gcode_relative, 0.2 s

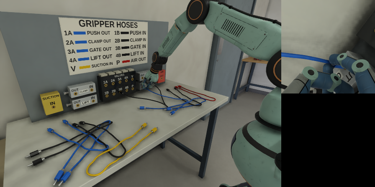R 685 -74 52, 45 1 -89, 89 0 45, 17, tips 0 28 102, 10 5 147, -10 5 147. Base. Camera -55 592 413, 72 -59 -37, -64 -77 -1

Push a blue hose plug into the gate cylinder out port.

G91 G1 X0.0 Y0.0 Z0.0 A0.0 B0.0 C0.0 S1.0
M100 (index) -6.9 -3.4 -2.3
M100 (middle) 7.3 -4.1 -3.1
